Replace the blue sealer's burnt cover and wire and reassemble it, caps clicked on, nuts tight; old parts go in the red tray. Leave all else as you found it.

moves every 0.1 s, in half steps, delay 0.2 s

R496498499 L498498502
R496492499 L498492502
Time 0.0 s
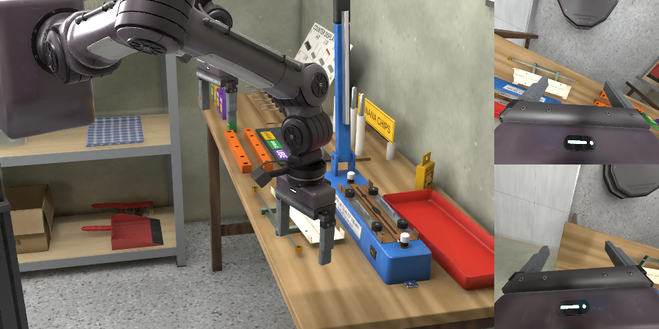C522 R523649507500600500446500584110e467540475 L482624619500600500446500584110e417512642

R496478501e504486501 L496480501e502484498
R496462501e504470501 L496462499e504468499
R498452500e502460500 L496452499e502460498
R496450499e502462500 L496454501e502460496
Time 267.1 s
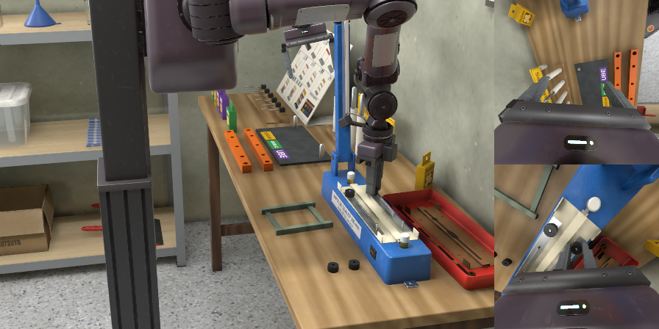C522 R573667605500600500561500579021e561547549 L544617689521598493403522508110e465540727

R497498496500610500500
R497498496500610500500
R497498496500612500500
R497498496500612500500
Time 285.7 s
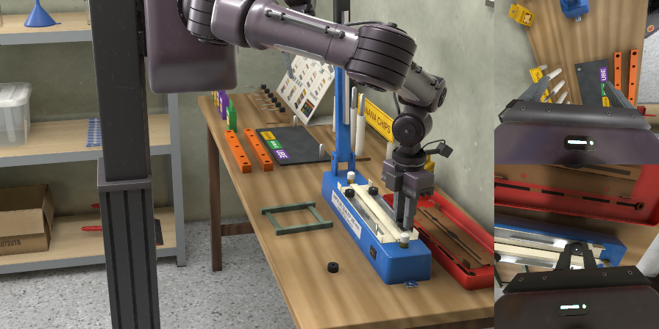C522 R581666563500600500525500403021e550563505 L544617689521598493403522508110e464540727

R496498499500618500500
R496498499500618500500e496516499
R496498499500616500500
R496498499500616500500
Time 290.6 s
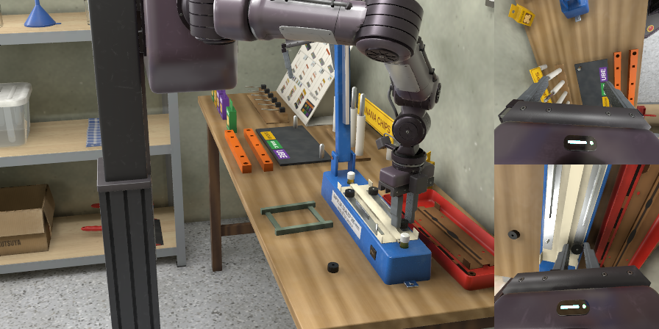C522 R581666563500600500582500557027e554552510 L544617689521598493403522508110e465540727

R498500498500500500500
hold
R498500498500508500500
R498500498500550500500
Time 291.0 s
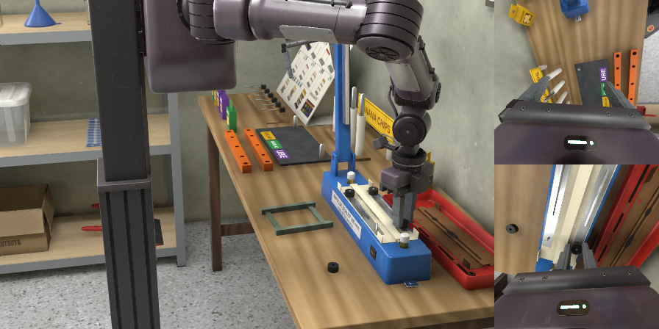C522 R581666563500600500581500559022e554551510 L544617689521598493403522508110e465540727

R498500498500594500500
R498500498500614500500
R498498498500616500500
R496498498500618500500e495520493
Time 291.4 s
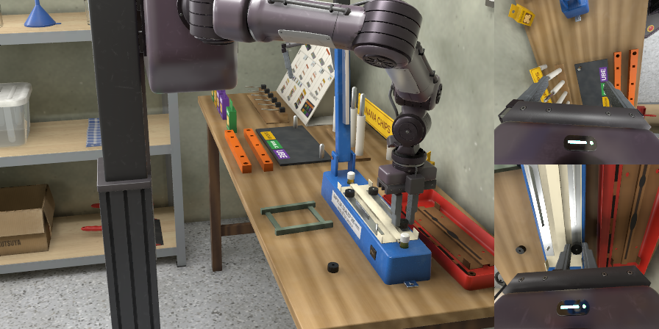C522 R581666563500600500600500503022e552556508 L544617689521598493403521508110e465540727

R496498498500618500500
R496498498500616500500
R496498498500616500500
R496498498500616500500
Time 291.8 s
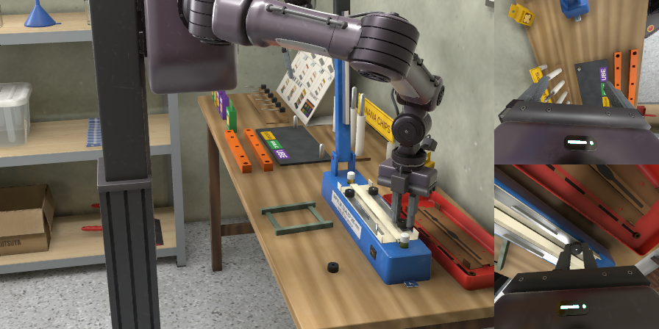C522 R581666563500600500556500417022e551560506 L544617689521598493403521508110e464541727

R496498498500618500500e498516502
R496498499500618500500
R496498499500616500500
R496498499500616500500
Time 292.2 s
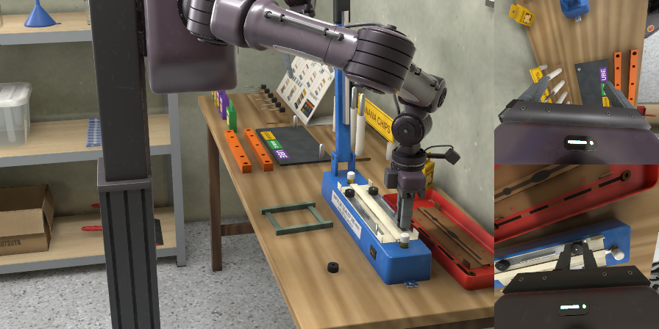C522 R581666563500600499480500402022e549564505 L544617689521598493403522508110e464541727

R496498499500616500500
R496498499502618500500
R496498499502618500500e496514499
R496498499500616500500
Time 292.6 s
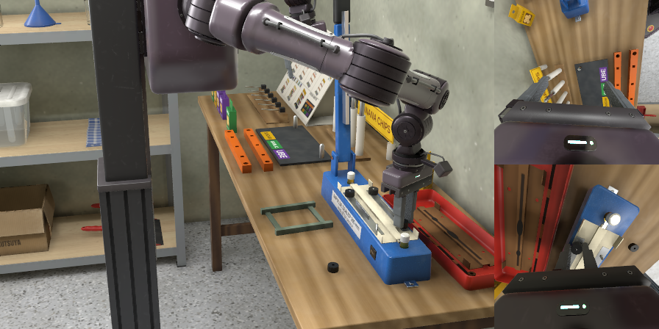C522 R581666563500600500406500465022e547569504 L544617689521598493403521508110e464541727

R496498499500618500500
R496498499500618500500
R498498500500616500500
R498498500500616500500e499506504
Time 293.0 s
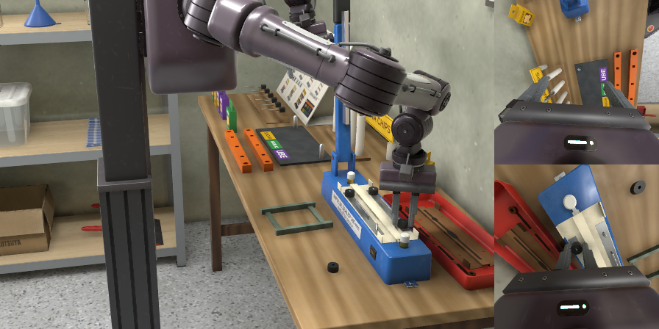C522 R581666563500600500409500542021e546573503 L544617689521598493403521508110e464541727

R498498500500618500500e504494502
R498498500500618500500
R498498500500608500510
R498498500500568500505
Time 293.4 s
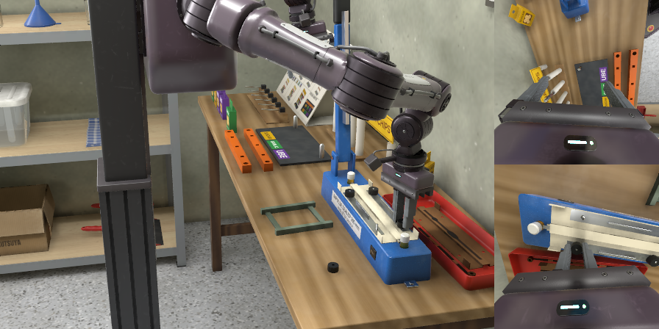C522 R581666563500600500476500597021e545574503 L544617689521598493403522508110e464541727

hold
hold
hold
hold
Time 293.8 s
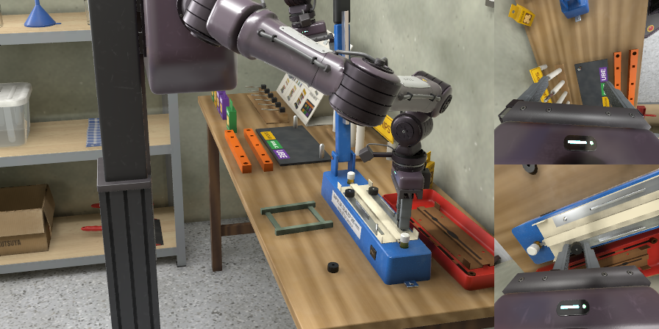C522 R581666563500600500505500600031e544576503 L544617689521598493403522508110e464541727

hold
hold
hold
hold
R498498498500492498500
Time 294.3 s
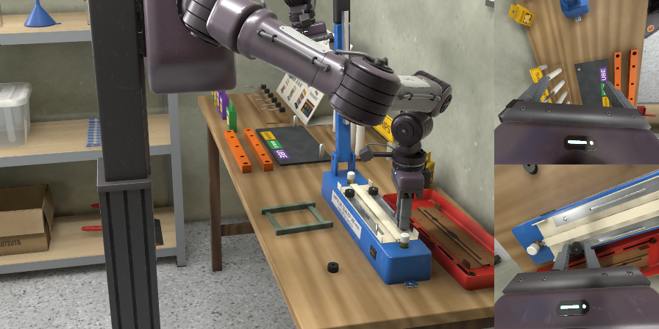C522 R581666563500600500505500600026e544576503 L544617689521598493403522508110e465541727

R498498498500452498500
R498498498500408500500e509484505
R498500500500386500500
R500498500500384500500
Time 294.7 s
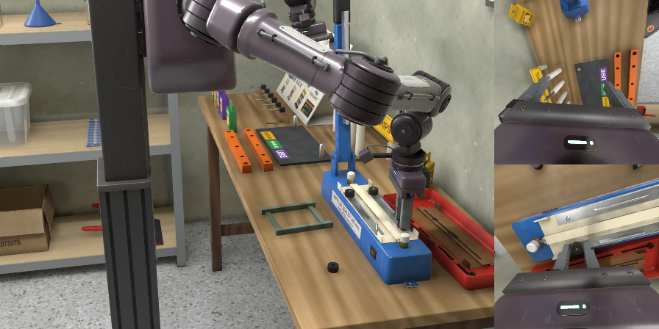C522 R581666563500600500479500598026e545574503 L544617689521598493403522508110e465541727

R498498500500382500500e511482507
R498498500500382500500
R498498498500384500500
R498500498500384500500
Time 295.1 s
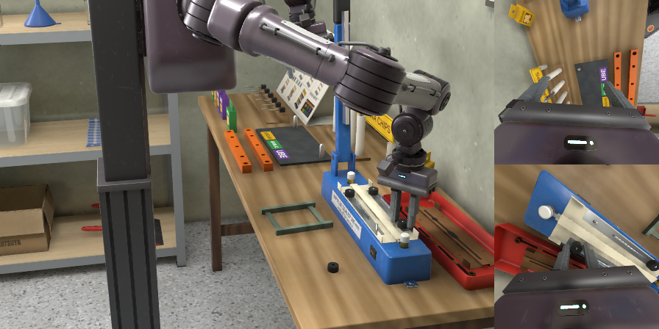C522 R581666563500600500411500545026e547570503 L544617689521598493403522508110e465541727

R498500498500384500500e511482509
R498498500500384500500
R498498500500382500500
R498498500500382500500e511478509
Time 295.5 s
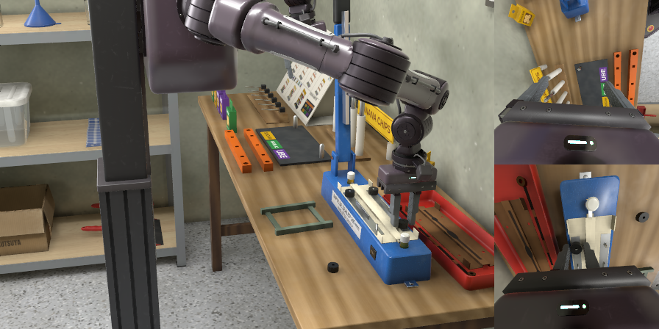C522 R581666563499600500409499459026e549566504 L544617689521598493403522508110e465541727

R498498500502384500500
R498498498500384500500
R498500498500384500500
R498500498500384500500e510478513
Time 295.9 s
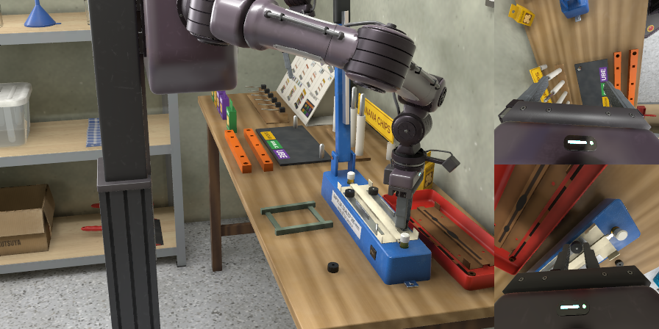C522 R581666563500600500475499403026e550562506 L544617689521598493403522508110e464541727

R498498500502382500500
R498498500502382500500
R498498498500384498500
R498498500500384498500e508474513
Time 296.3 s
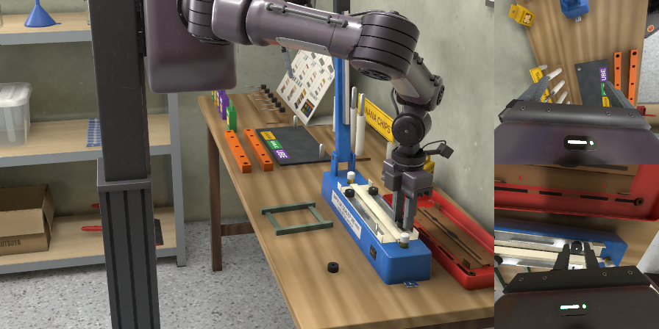C522 R581666563500600500561500420026e552557508 L544617689521598493403522508110e465541727

R498498500500384500500
R500498498500384500500e507492511
R498500498500384500500
R498500498500392500473
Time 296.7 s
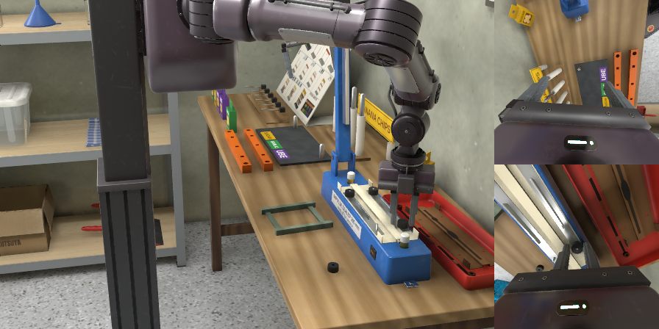C522 R581666563501600500600499497026e553553510 L544617689521598493403522508110e464541727

R498498500500432500500
hold
R498498498500496500500
hold
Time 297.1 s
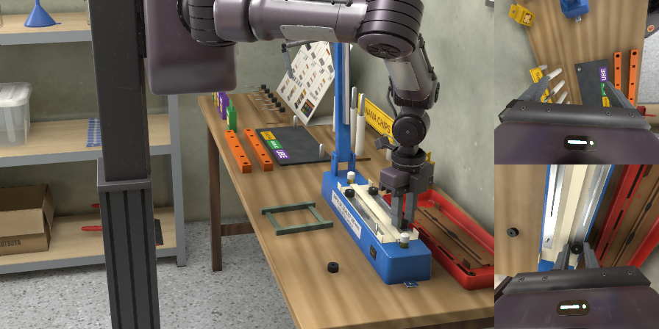C522 R581666563501600500582500557022e554550511 L544617689521598493403522508110e464541727

hold
hold
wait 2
R498498498500548500500
R498498498500594500500
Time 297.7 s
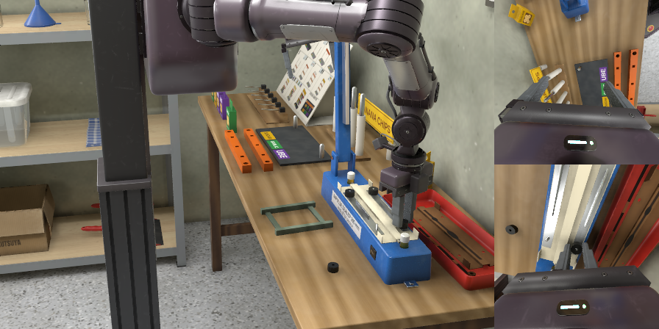C522 R581666563501600500582499558022e554550511 L544617689521598493403522508110e464541727

R498498498500608500500
R498498498500608500500
R496498498500608500500
R496498498500608500500
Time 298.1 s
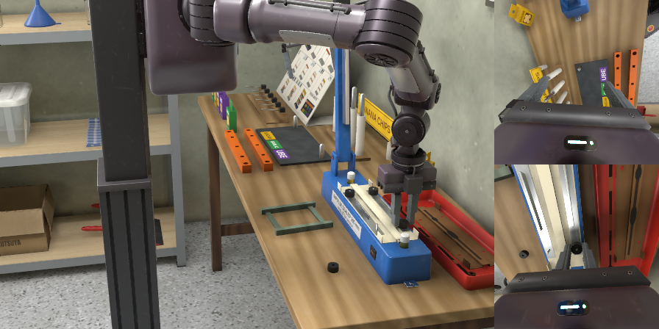C522 R581666563501600500599499484022e552556508 L544617689521598493403521508110e464541727

R496498498500608500500e496518498
R496498498500608500500
R496498498500608500500
R496498498500608500500
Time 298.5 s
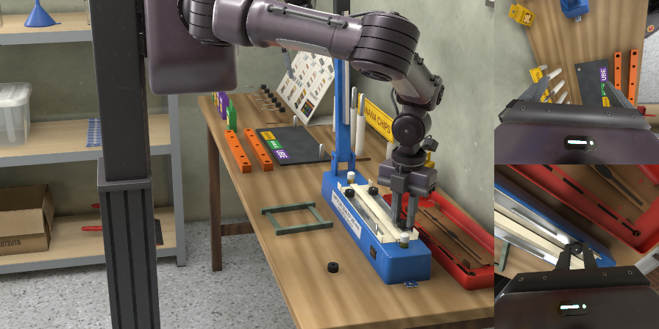C522 R581666563500600499563499423022e551560506 L544617689521598493403521508110e464541727

R494498497500608500500
R494498499500610500500e496512498
R494498499500608500500
R494498499500608500500
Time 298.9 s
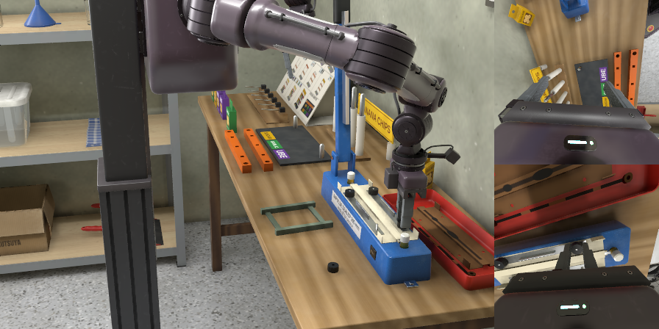C522 R581666563500600499475499403022e549564505 L544617689521598493403521508110e464541727

R496498499500608500500
R496498499500610500500
R498498498500610500500
R498498498500610500500e496514501
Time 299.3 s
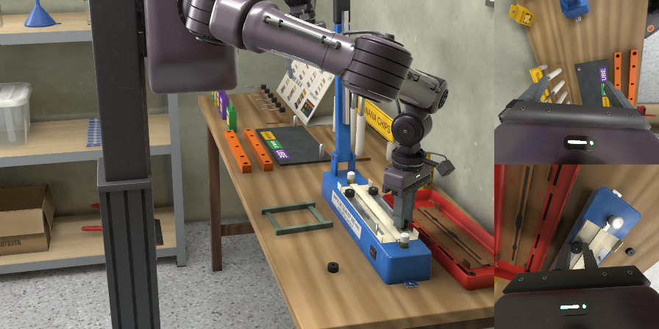C522 R581666563500600500417500444022e548568504 L544617689521598493403522508110e464541727

R496498498500610500500
R496498498500612500500
R496500498500612500500
R498500500500604500500e498512502
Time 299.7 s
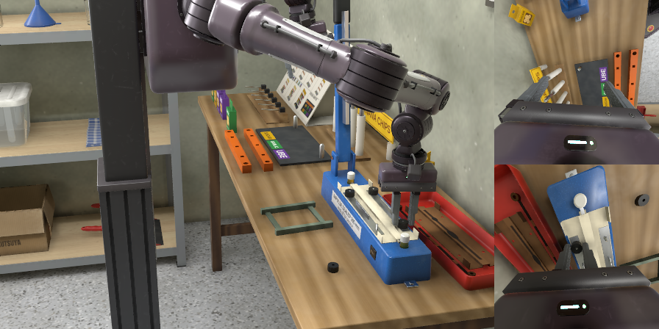C522 R581666563500600500403500523023e546572503 L544617689521598493403521508110e464540727

R498500500502564500500
hold
R498498500500506500500
hold
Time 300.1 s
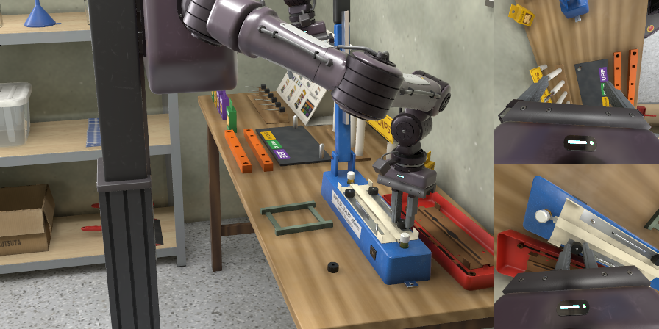C522 R581666563500600500432500574022e545573502 L544617689521598493403522508110e465541727

hold
hold
R498498500500502500510
hold
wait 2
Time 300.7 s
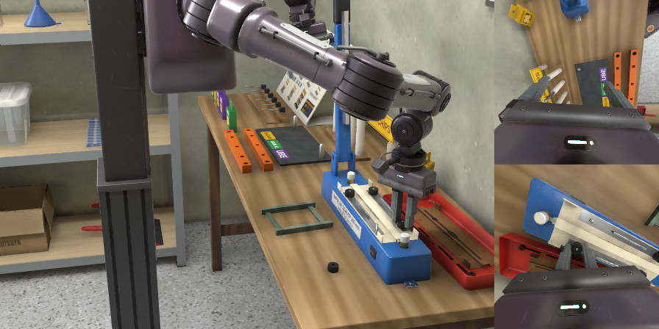C522 R581666563500600500433500574022e545573503 L544617689521598493403522508110e465541727

hold
hold
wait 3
R498482500500492500500e506484501
R494466497500482500500e510464497
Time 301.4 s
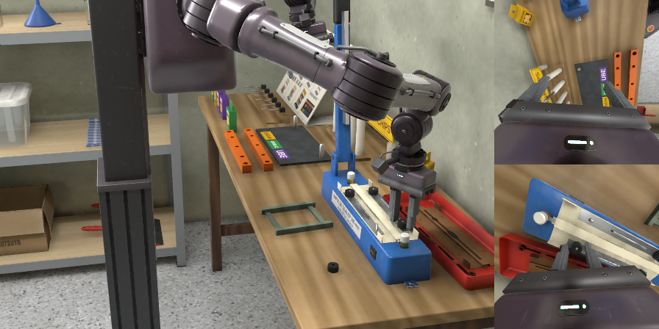C522 R581666563500600500433500575032e545574503 L544617689521598493403522508110e465541727

R477464489500462500500e506452487
R456472480500438500500e491462473
R437484472500418500500e477478461
R422496464500408500500e467486455
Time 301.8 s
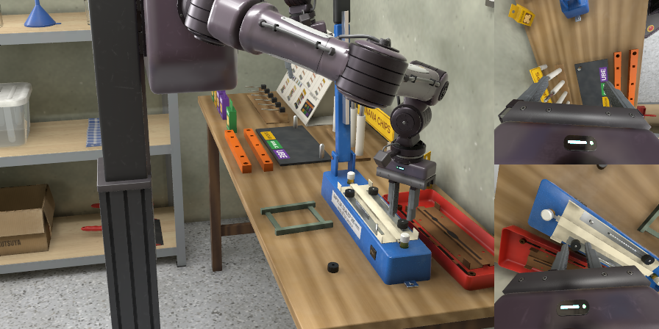C522 R578660562500600500418500558032e545565499 L544617689521598493403521508110e465541727

R418500461500404500500e463488455
R418500463500402500500e461488457
R418500465500402500500e461488461
R420506465500404500500
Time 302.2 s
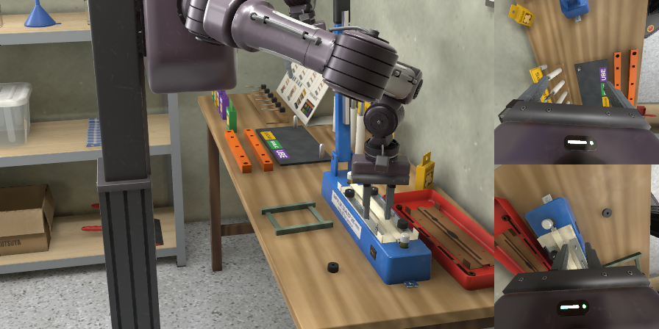C522 R559659553500600500402500481032e537562488 L544617689521598493403522508110e465541727

R431524469500406500500
R446544477500410500500
R471560488500416500500
R491566495500424500500
